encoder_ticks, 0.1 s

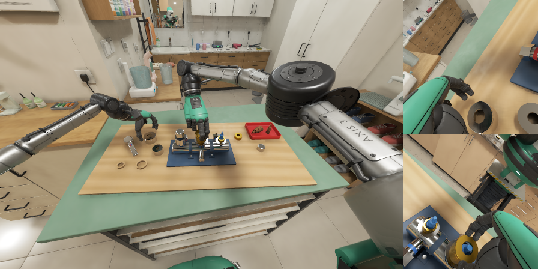R joints 103 9 -108 47 126 -114 -144, 511 -98 997, 2 -3 -100, -100 -6 -2, 41, tips 15 19 124, 24 76 125, 6 75 125, -10 42 56, -22 42 51. L joints 74 37 -68 78 71 -57 2, 628 124 930, 0 -1 -100, -81 58 0, 75, tips 15 -2 124, 24 -91 125, 6 -91 125, -10 -40 66, -21 -39 60. Torso joints 273. Base. Head -11 36. Camera 127 -17 1334, 73 -16 -67, -19 -98 2
3222,2148,820,2578,3482,746,411,41,15,19,124,24,76,125,6,75,125,-10,42,56,-22,42,51,2884,2468,1274,2936,2851,1400,2066,75,15,-2,124,24,-91,125,6,-91,125,-10,-40,66,-21,-39,60,273,0,0,2048,1920,2462

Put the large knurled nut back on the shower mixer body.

3218,2145,819,2573,3478,746,409,26,15,35,121,23,69,124,6,67,123,-11,43,56,-22,42,50,2885,2467,1274,2936,2851,1400,2067,75,15,-1,125,24,-92,126,6,-92,125,-10,-40,66,-21,-39,60,273,0,0,2048,1920,2462
